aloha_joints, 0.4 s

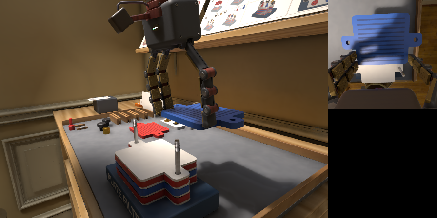R joints 2 19 40 105 11 8 -22, 515 -7 160, 14 2 -99, 16 -99 0, 119. Torso joints 424. Camera 350 -313 252, 38 90 -23, 92 -39 -4
[0.031, 0.340, 0.699, 1.828, 0.195, 0.132, -0.379, 0.90, 0.424]

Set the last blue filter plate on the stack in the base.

[0.046, 0.041, 0.947, 1.946, 0.377, 0.075, -0.575, 0.83, 0.424]
